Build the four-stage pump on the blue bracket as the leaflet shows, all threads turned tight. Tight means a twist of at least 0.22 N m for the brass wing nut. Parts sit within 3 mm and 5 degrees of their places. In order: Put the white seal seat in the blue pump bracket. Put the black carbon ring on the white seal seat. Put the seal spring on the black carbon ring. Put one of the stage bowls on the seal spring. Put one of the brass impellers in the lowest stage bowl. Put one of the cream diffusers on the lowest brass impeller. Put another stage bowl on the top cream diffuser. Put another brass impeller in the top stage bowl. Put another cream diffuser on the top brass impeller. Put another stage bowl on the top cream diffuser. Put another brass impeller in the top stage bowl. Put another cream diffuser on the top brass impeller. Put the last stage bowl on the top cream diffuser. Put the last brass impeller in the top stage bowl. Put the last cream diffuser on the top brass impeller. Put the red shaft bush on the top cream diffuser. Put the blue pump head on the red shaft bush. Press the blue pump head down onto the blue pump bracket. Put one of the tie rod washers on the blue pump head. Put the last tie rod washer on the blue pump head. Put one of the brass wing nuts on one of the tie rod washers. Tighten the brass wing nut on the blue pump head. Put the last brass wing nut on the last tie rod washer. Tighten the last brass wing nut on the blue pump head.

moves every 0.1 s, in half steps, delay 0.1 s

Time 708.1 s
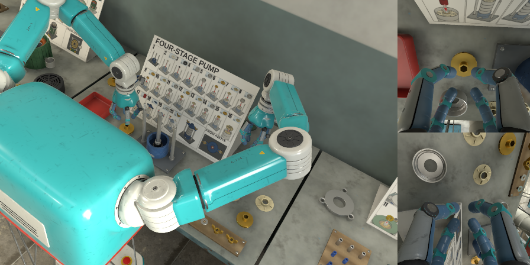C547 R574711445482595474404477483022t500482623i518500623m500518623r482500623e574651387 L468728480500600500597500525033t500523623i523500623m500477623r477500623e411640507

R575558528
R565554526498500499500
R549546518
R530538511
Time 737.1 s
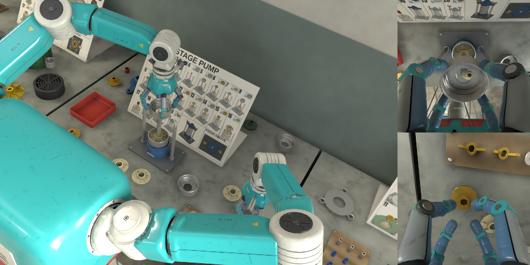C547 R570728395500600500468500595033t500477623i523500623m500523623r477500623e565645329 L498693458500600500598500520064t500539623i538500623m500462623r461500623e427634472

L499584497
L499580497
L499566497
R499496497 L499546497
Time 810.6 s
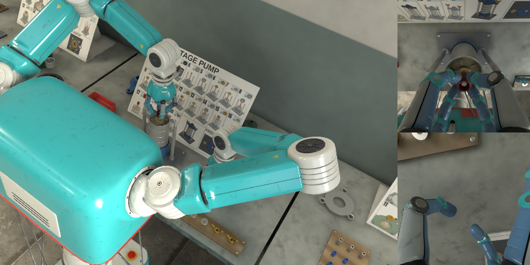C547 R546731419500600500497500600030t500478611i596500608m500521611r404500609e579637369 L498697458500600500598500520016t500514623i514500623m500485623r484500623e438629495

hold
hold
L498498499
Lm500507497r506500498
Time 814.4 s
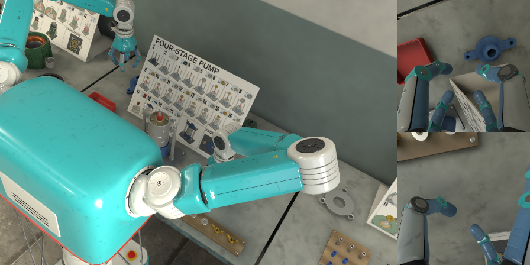C547 R546731419500600500497500600030t500478611i596500608m500521611r404500609e579637369 L463712531500600500501500600048t500531623i531500623m500469623r469500623e395637516

L543554546502462501500
L542554541502466501500
L534548530501478498500
L521538518
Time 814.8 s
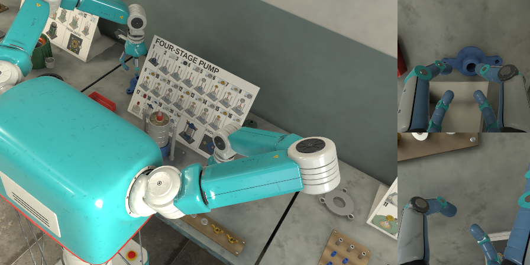C547 R546731419500600500497500600030t500478611i596500608m500521611r404500609e579637369 L471723540500600499478500598048t500531623i531500623m500469623r469500623e407646518

L509520510
hold
L501498498
hold
L499500497500498500500
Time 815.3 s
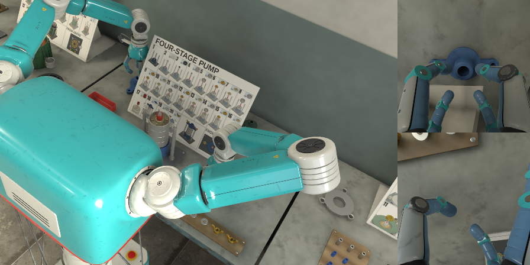C547 R546731419500600500497500600030t500478611i596500608m500521611r404500609e579637369 L473726542500600500478500597048t500531623i531500623m500469623r469500623e409648518

L497518497e504502500
L498538495500498500500
L499542497
L498536499t500496500i496500500m500504500r504500500
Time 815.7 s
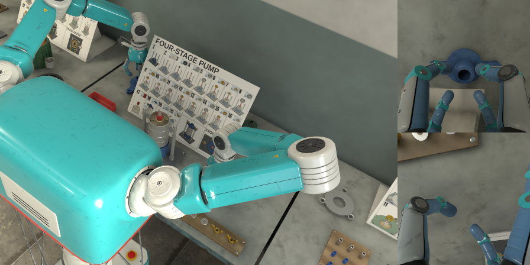C547 R546731419500600500497500600030t500478611i596500608m500521611r404500609e579637369 L473731541500600500476500597048t500531623i531500623m500469623r469500623e410649518

L498522499t500489500i489500500m500511500r511500500
L499514497t500496499i494500498m500506498r506500498
Lt500499500i498500500m500502500r502500500
L499502497t500499500i498500500m500502500r501500500
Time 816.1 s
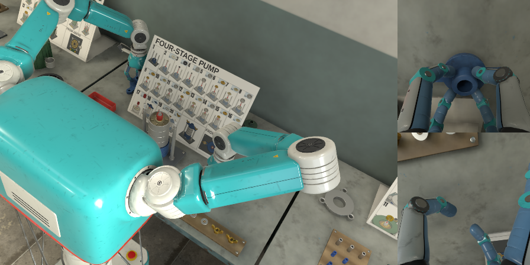C547 R546731419500600500497500600030t500478611i596500608m500521611r404500609e579637369 L473737541500600500476500597035t500525623i524500623m500476623r476500623e411652519

Lt500492498i491500497m500508498r510500497
Lt500486495i482500493m500517493r518500493
Lt500483493i478500490m500521490r523500489
Lt500487494i483500492m500516492r519500491
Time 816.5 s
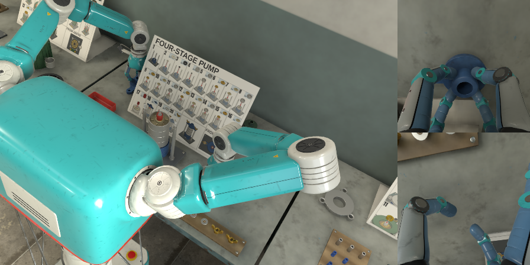C547 R546731419500600500497500600030t500478611i596500608m500521611r404500609e579637369 L472738541500600500476500597031t500523623i521500622m500479622r477500622e411653519

Lt500489495i487500494m500512494r515500493
Lm500512495
L501496498
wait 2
L491468488
L481440476
R499496497500500500500 L469420463503504499500t500488495i486500494m500514494r517500493
L457418448502508501500t500487494i483500492m500516492r519500491
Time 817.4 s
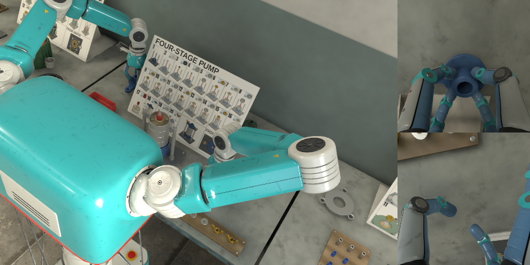C547 R546731419500600500497500600030t500478611i596500608m500521611r404500609e579637369 L471733539500600500476500597031t500523623i521500622m500479622r477500622e408649519

L454424447500520500500t500485493i481500491m500518491r521500490
L457432448500532500500t500484493i480500490m500519491r522500489
L458438451499536502500
L461436449499536502500
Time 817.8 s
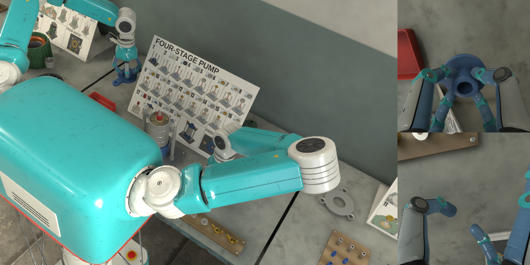C547 R546731419500600500497500600030t500478611i596500608m500521611r404500609e579637369 L462718528500600501490499600030t500523623i521500622m500480622r477500622e395638516

L467436445500538500500
L479438441500538500500
L504446437500538500500e497472484
L528454436499536502500e526472486
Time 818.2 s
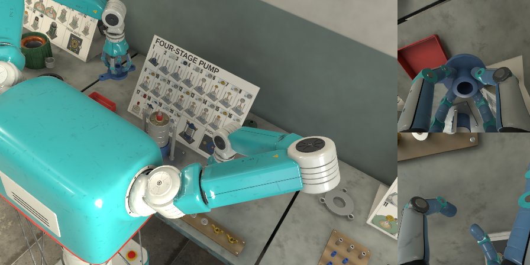C547 R546731419500600500497500600030t500478611i596500608m500521611r404500609e579637369 L455704515500600501521499598030t500523623i521500622m500480622r477500622e386630512

L542458437499536502500e542476490
L547460436500536500500e548480490
L549462437498536499500e551482489
L549462437500538500500e554484488
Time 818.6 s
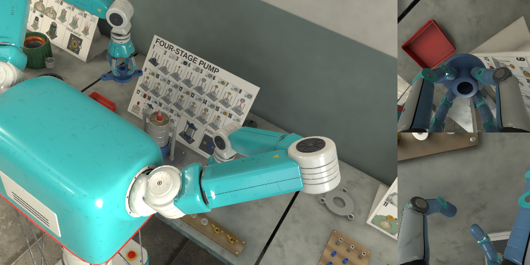C547 R546731419500600500497500600030t500478611i596500608m500521611r404500609e579637369 L464697502500600501547500588030t500523623i521500622m500480622r477500622e396626510

L551462438500538500500e554484486
L551462438500536500500e556484482
L548462439500536500500e554486480
L548464439500536500500e553488477
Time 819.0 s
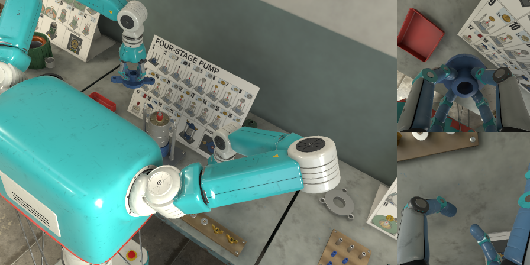C547 R546731419500600500497500600030t500478611i596500608m500521611r404500609e579636369 L474691491500600500567500574030t500523623i521500622m500480622r477500622e406623507

L549464437498536499500e556490476
L548468434498536499500i481501490m499518490r522501489e556492474
L546478432501538498500
L544488431501538498500i481501491m499518491r522501489
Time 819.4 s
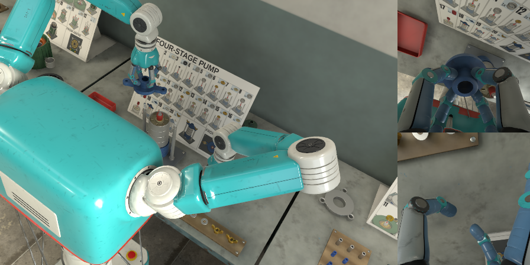C547 R546731419500600500497500600030t500478611i596500608m500521611r404500609e579637369 L485684477500600500584500554030t500523623i521500622m500480622r477500622e418621502

L545496429500536500500t500484492i482501491m499517491r522501489
L542502432500534500500i482501491m499517492r522501489
L532508441500528500500i482501491m499517492r522501489
L522510457501520498500i482502491m499517492r522502489
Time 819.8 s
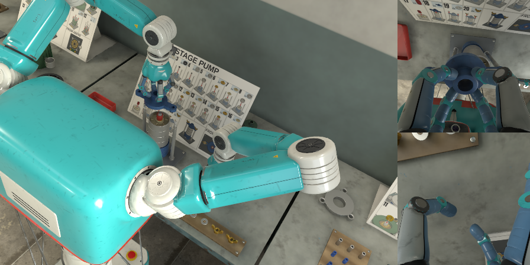C547 R546731419500600500497500600030t500478611i596500608m500521611r404500609e579637369 L495684463499600500596500529030t500524623i520500622m500480622r477500623e431622495

L513504477499510497500i482502491m498517491r522502489
Li482502491m498517491r522502489
L498494499i482502491m498517491r522502489
Li482502491m498517491r522502488
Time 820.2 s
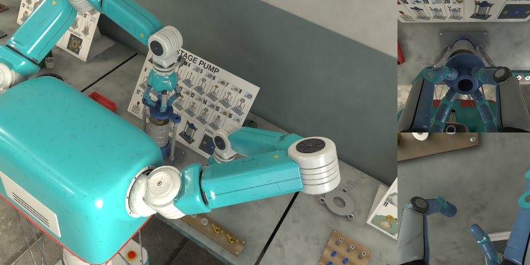C547 R546731419500600500497500600030t500478611i596500608m500521611r404500609e579637369 L498687457500600500598500520030t500523623i520500622m500480622r477500623e436623493

Li482502491m498517491r522502488
Li482502491m498517491r522502488
L498496499499498502500i482502491m498517491r522502488
L496496499497494503500i482502491m498517491r522502488
L494498498495492502500i482502491m498517491r522502488
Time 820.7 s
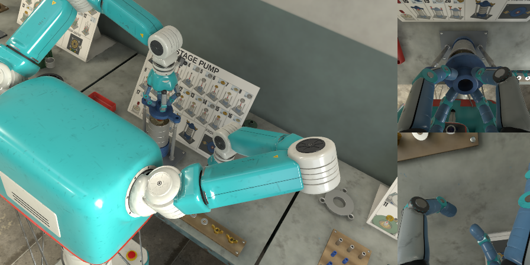C547 R546731419500600500497500600030t500478611i596500608m500521611r404500609e579637369 L498687457499600499598501522030t500523623i520500622m500480622r477500622e436624493

L494498500495490502500i482502491m498517491r522502488
L496502500497492503500i482502491m498517491r522502488
L498504499i482502491m498517491r522502488
L499506497i482503491m498517491r522502488
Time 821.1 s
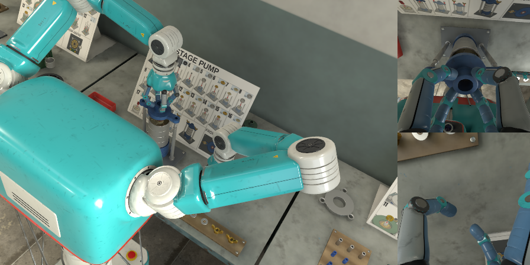C547 R546731419500600500497500600030t500478611i596500608m500521611r404500609e579637369 L497688458497600496596503527030t500523623i520500622m500480622r477500622e436624494

L499508497i482503492m497517492r522503489
L498514499i483503492m497517492r523503489
R498498499 L496522499i483503492m497516492r523503489
L496526500t500483492i484503493m497516493r524503488
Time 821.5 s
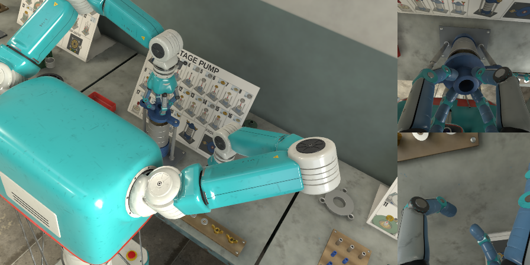C547 R546731419500600500497500600030t500478611i596500608m500521611r404500609e579637369 L498691457498600496596503527030t500524623i519500621m500481621r476500623e437626494

L495526502i485503493m497515493r524503487
L494524504499500502500i486503494m497515493r524503487
Lt500484493i483500492m500517492r524500488
hold
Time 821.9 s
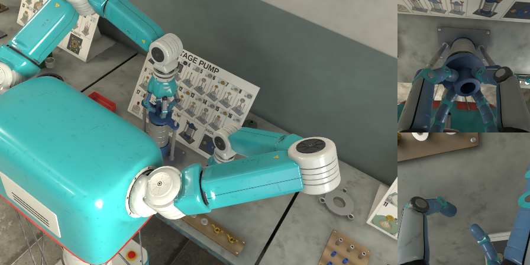C547 R546731419500600500497500600030t500478611i596500608m500521611r404500609e579637369 L498693457498600496596503526029t500524623i519500620m500481620r475500623e437627495

hold
hold
L493500502
L493488502
L493488502m500515493
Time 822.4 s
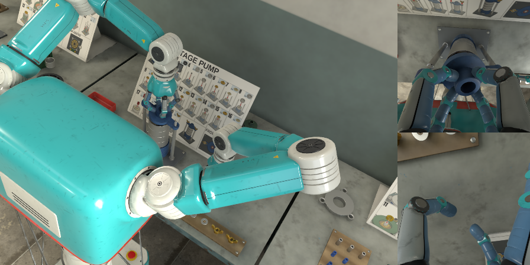C547 R546731419500600500497500600030t500478611i596500608m500521611r404500609e579637369 L498693457498600496596503526029t500525623i518500620m500482620r475500623e437627495

hold
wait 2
L495494502499496502500
L495506502
L495514502
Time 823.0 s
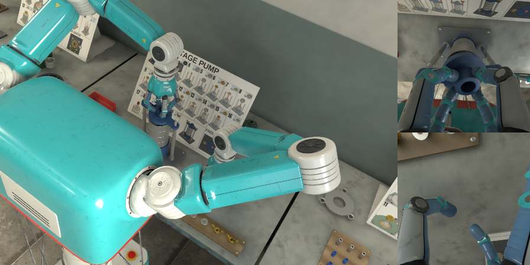C547 R546731419500600500497500600030t500478611i596500608m500521611r404500609e579637369 L498693457497600496596504527030t500525623i518500621m500482621r475500624e437627494

L495516502t500483492i484501492r525501487
hold
Li484501493m499515493r524501488
Li484501493m499515493r524501488
L495512502i484501493m499515493r524501488
L495500502i484501493m499515493r524501488
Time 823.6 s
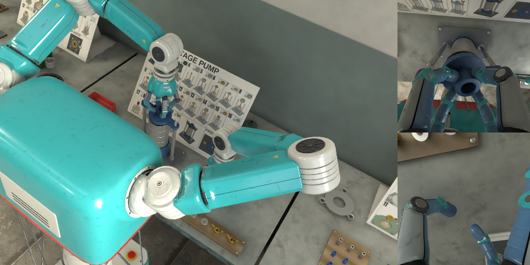C547 R546731419500600500497500600030t500478611i596500608m500521611r404500609e579637369 L498693457498600496596503527029t500524623i518500620m500482620r475500623e437627495

L495488502i484502493m499515493r524502488
L495488502i484502493m499515493r525502488
Li484502493m499515493r525502488
Li484502492m499515492r525502487
Li484502492m498515492r526502487
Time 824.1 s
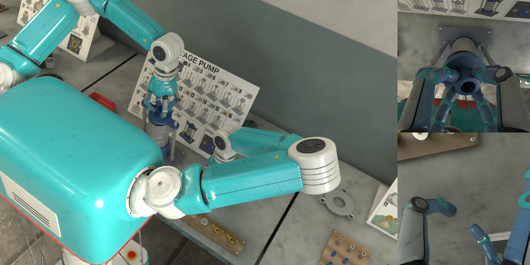C547 R546731419500600500497500600030t500478611i596500608m500521611r404500609e579637369 L498692457497600496596504527030t500525623i518500621m500482621r475500624e437627494

Li484502492m498515492r525502487
Li484502492m498515492r525502487
Li484502492m498515492r525502487
L495492502499498497500i484502492m498515492r525502487
L492494504i484502492m498515492r526502487
L492504504i484502492m498515492r526502487e495498502
L495514502i485502493m498515493r525502487e499502502
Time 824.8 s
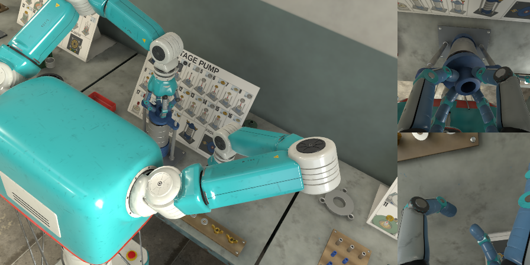C547 R546731419500600500497500600030t500478611i596500608m500521611r404500609e579637369 L498693457498600495596504527029t500525623i518500621m500482621r474500624e437627495

L495514502i485502493m498515493r525502487e500504504
Li485503493m498515493r525503487e500506504
Li485503493m497515493r525503487
Li485503493m497515493r525503487
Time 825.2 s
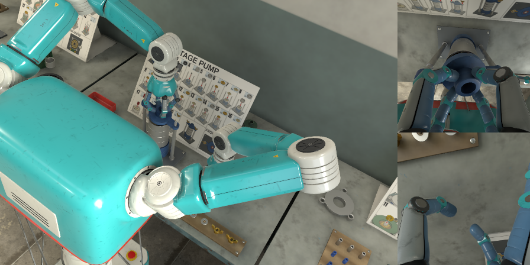C547 R546731419500600500497500600030t500478611i596500608m500521611r404500609e579637369 L498693457499600495596503528029t500524623i518500620m500482620r475500623e437626495

L495510502i485503493m497515493r525503487
L495500502i485503493m497515493r525503487
L495488502i485503493m497514493r525503487
L495488502i485503493m497514493r525503487
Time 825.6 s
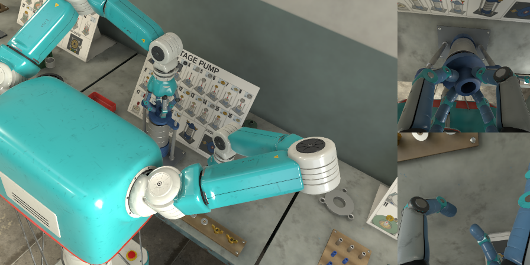C547 R546731419500600500497500600030t500478611i596500608m500521611r404500609e579637369 L498693457498600495596503528029t500525623i518500620m500482620r475500623e437626495

Li485503493m497514493r525503487
Li485503493m497514493r525503487
Li485503493m497514493r525503487
Li485503493m497514493r525503487
L498490499496502494500i485503493m497514493r525503487
L501490496493504489500i485503493m497514493r525503487
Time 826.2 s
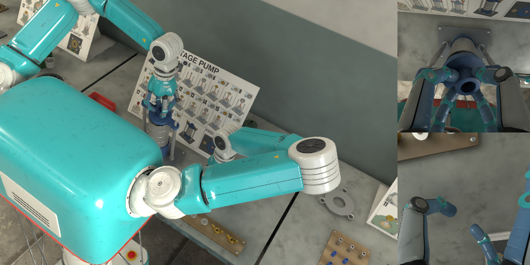C547 R546731419500600500497500600030t500478611i596500608m500521611r404500609e579637369 L498693457498600495596504527030t500525623i518500621m500482621r475500623e437626494

L501488496490504488500t500482492i485503493m497514494r526503487
L501488498489504490500i485503493m497514494r525503487
L501486498488504491500i484503493m497515493r525503487
L500486500490502492500i484503493m497515493r525503487
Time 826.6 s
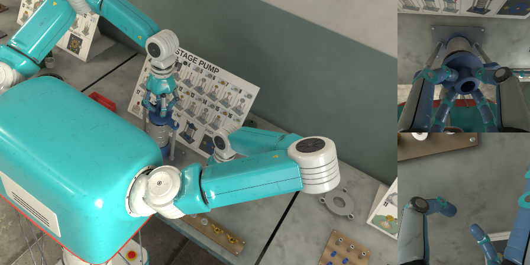C547 R546731419500600500497500600030t500478611i596500608m500521611r404500609e579637369 L498692457504599489597499524030t500524623i519500621m500481621r475500623e434628498

L497490501i483503492m497517492r524503488
L496492500498500499500i483503492m497518491r521503490
L496492500i484503492m497518491r521503490
Li484503492m498518491r521503489
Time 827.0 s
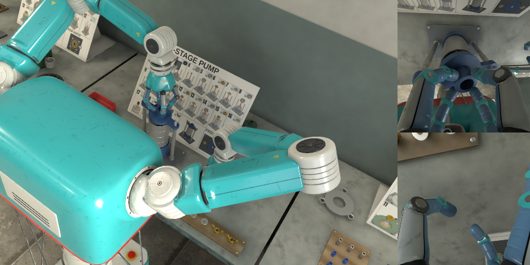C547 R546731419500600500497500600030t500478611i596500608m500521611r404500609e579637369 L498691457507599485597497524029t500523623i519500621m500480622r478500623e432629500

Li484503492m498518491r521503489
Li484503491m498518490r521503488
L497504497t500493497i490502495m498512494r508502496
Lt500501500i500501500m499502499r490501506
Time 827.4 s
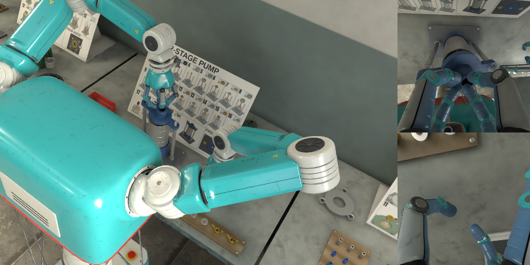C547 R546731419500600500497500600030t500478611i596500608m500521611r404500609e579637369 L498690458507599485597496524018t500515619i513500619m500483621r496500613e431628500

L500506494t500506502i505500502m500497501r482500509
Lt500507502i507500502m500495501r483500507
L500504496t500507502i508500502m500494501r488500503
L499502497503502503500t500506501i506500501m500493501r491500501
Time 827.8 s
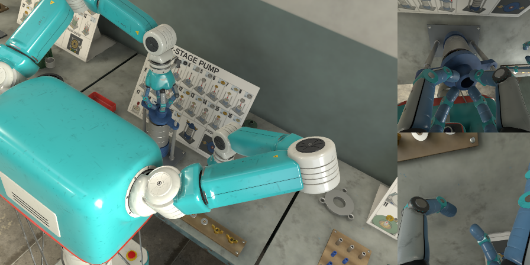C547 R546731419500600500497500600030t500478611i596500608m500521611r404500609e579637369 L498690458507599485597497524027t500521621i518500620m500480621r480500622e431628500

L499502497507502505500t500516502i515500502m500485502r485500501
L500500496510500508500t500527501i523500502m500478501r479500501
L501500496512500509500t500525501i525500502m500477501r477500501
L501502496514502509500t500514500
